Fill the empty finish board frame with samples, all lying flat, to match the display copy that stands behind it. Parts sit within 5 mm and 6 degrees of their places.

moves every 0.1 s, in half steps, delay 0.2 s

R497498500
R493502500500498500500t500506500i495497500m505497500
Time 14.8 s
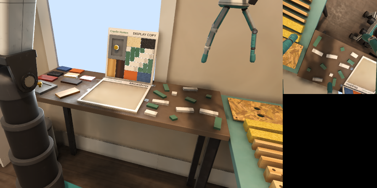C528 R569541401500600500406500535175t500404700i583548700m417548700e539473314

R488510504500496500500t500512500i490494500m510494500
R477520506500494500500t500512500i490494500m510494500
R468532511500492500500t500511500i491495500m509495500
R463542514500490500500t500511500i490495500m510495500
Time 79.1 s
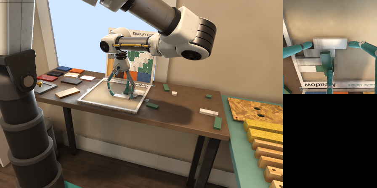C528 R484614465505598519431490572102t500442700i551530700m452528698e539527385

R500510497
Rm501500502
Rm506496502
Rm510494502
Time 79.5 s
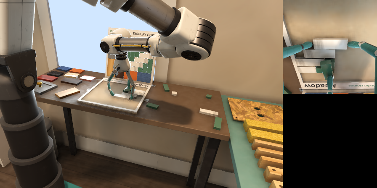C528 R484615465505598518431491572112t500443700i550529700m438537699e539527385

Rm513492502
Rm515491501
Rm517490501
Rm518489500
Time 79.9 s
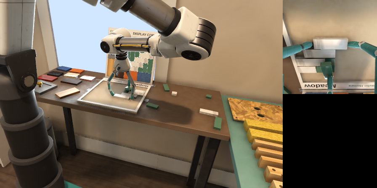C528 R485614465505598518431491572111t500443700i550529700m439535700e539527385

Rm519489500
Rm519489500
Rm518490501
Rm516491501
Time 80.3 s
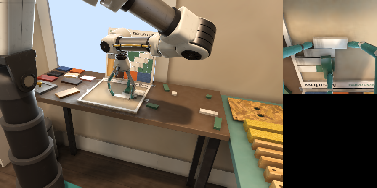C528 R485614466505598519431490572105t500443700i550529700m447531698e539527385

Rm515491501
hold
hold
Rm511494502
Rm509494502
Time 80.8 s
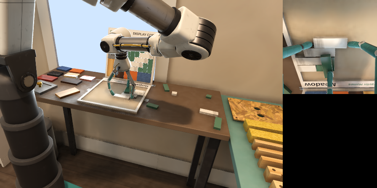C528 R484614466506598519431490571100t500443700i550529700m453527698e539527385

hold
R497510492m508495502
R497504492m507495502
R500494493m507496502
R505482497m507496501
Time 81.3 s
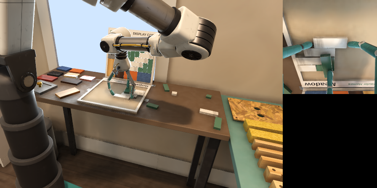C528 R484613465506598519431490572100t500443700i550529700m453527700e540527385

R516472498494502502500t500504500i497498500m506496500
R534470503t500510500i492495500m505497499
R557478504496504501500t500512500i490494500m507496499
R582488505496504501500t500512500i490494500m511494499
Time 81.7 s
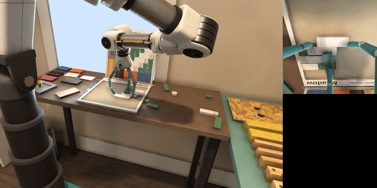C528 R487610465505599516431491572089t500447700i547527700m460523701e541524384

R602494508496506501500t500512500i490494500m511494500
R615498509497506502500t500512500i489494500m505497500
R620498510498506501500t500511500i489494500m505497500
R623500510498506501500t500505500i495497500e517464473
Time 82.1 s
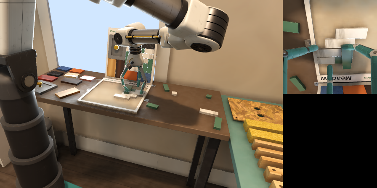C528 R505609466504599513434493575059t500463700i534519700m471517700e545518379

R623498510497506500500t500504500i495497500
R623498510497506500500t500505499i494497499m506496499
R623498510497506500500t500501500i498499500m501500500
R625498509497506500500
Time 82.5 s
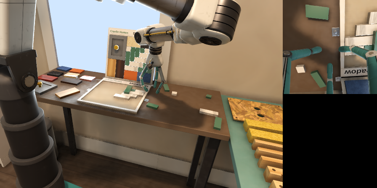C528 R528609468504599511437494577045t500471700i526515700m475514700e547512375

R623500510
R623498510497504500500
R623498510497506500500m499500500
R623498510497506500500e495496528
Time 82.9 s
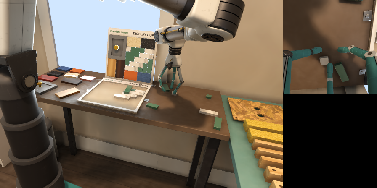C528 R551609470504599510439495579046t500470700i525515700m475515700e548510375

R622498509499506498500e494498536
R623498510499506498500e489500547
R620498510499506498500
R616498511497506500500
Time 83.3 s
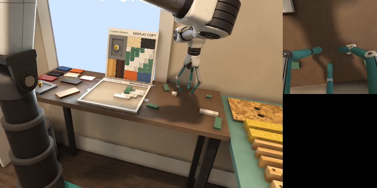C528 R574610472503600508442495581046t500470700i525515700m475515700e547510381

R605502509497506500500
R588514506497506500500
R570520504498506497500
R547518501
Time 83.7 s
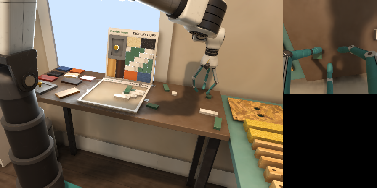C528 R594611474502600506445496583046t500470700i525515700m475515700e542512395

R526510499498504497500
hold
hold
hold
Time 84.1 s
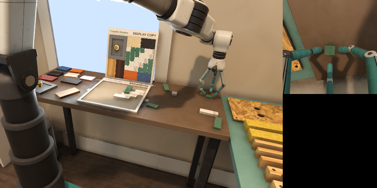C528 R601614475503600505447497585046t500470700i525515700m475515700e535514408

R494494495
hold
R493494497502500499500
R493496497506500498500
R492500496508500497500
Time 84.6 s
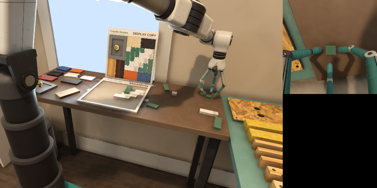C528 R602614475503600505447498585046t500470700i525515700m475515700e535514408

R491506494
R490512497
R492512499
R493508497
